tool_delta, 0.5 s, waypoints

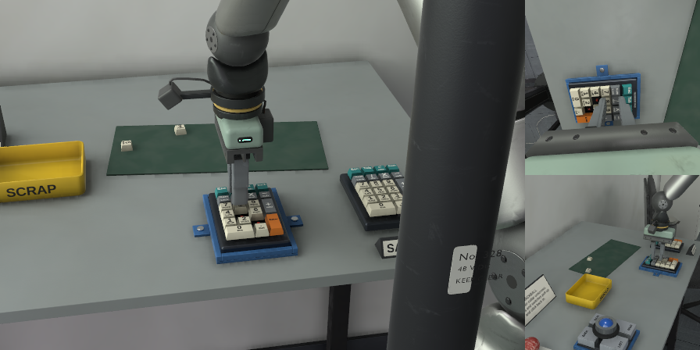R -33 595 956, -1 100 -1, -19 0 98, 22. Camera 647, 0 51 86, 100 0 0

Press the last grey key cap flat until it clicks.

R500509502500500500478
